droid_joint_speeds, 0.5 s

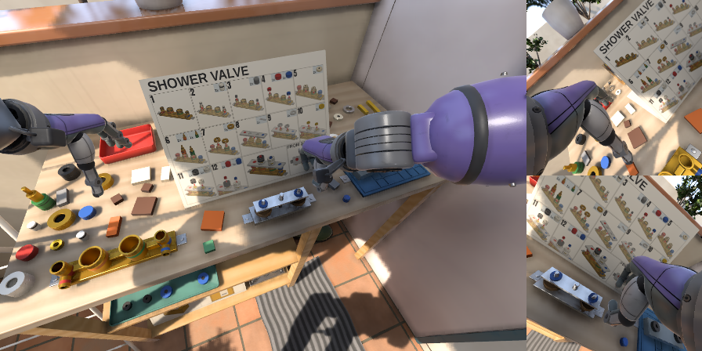R joints 126 49 -116 126 42 -56 76, 478 -108 96, 1 -1 -100, 94 33 0, 16, tips 17 25 106, 17 69 107, 7 44 74, -10 40 66. L joints 79 83 -49 134 59 -71 53, 445 285 179, 0 0 -100, -100 0 0, 96, tips 15 12 123, 21 -106 124, 4 -106 125, -13 -107 122. Torso joints 396. Base. Head 0 52. Camera 173 0 489, 62 0 -78, 0 -100 0

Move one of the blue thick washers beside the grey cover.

[-0.18, -0.13, -0.01, -0.03, -0.23, -0.06, 0.19, 0.83, 0.000, 0.000, 0.000, 0.000, 0.000, 0.000, -0.002, 0.000, 0.000, 0.000, 0.000, 0.000, 0.00, 0.00, 0.00, 0.00, 0.00, 0.00, 0.00, 0.00, 0.000, 0.000, 0.000, 0.000, 0.000, 0.000, 0.000, 0.000, 0.000, 0.000, 0.000, 0.000, 0.000, 0.000, 0.000, 0.000, 0.00, 0.00]
